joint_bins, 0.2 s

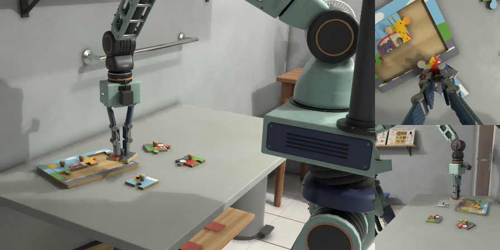R joints -22 55 -27 93 34 41 8, 561 26 834, -1 -1 -100, -48 -88 1, 14. Torso joints 405. Base. Camera -263 1051 1303, 49 -82 -30, -85 -52 3

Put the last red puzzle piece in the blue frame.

120 148 114 92 138 150 192 14 128 128 128 128
